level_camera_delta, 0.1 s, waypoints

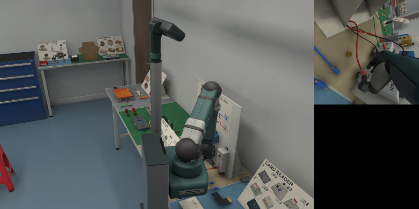R 350 1101 1366, 54 84 -5, -25 22 95, 13, tips 17 27 107, 17 67 108, 7 43 74. Base. Camera 2063, 0 44 90, 100 0 0

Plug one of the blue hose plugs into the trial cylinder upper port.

R520520440524517490500t500501500i500500500m500500500 B500500500
